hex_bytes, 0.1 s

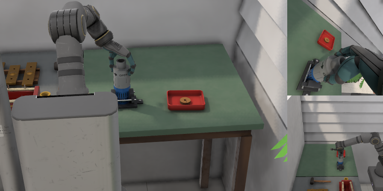R -80 799 1430, 0 100 1, 96 1 -30, 48, tips 11 9 105, 21 69 105, 4 70 105. Base. Camera 935, 0 53 85, 100 1 0

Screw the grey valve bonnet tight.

8047FE8047F97F499F971800800800800800800800800800800800800
